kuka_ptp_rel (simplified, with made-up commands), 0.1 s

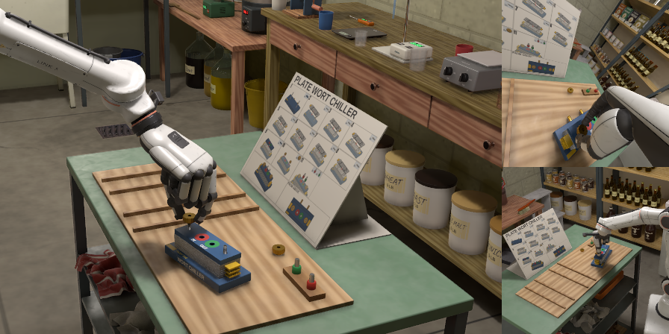R joints 25 4 115 -52 46 57, 532 -299 111, -1 0 -100, 38 -92 -1, 8, tips 22 47 176, 22 90 178, 9 64 89, -15 60 80, -31 60 72. Torso joints 459. Base. Camera -363 -1322 806, 66 63 -40, 70 -72 3

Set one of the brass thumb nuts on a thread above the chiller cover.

PTP_REL {A1 0.01, A2 0.09, A3 0.14, A4 -0.12, A5 -0.21, A6 0.29}
GRIP(0.0)
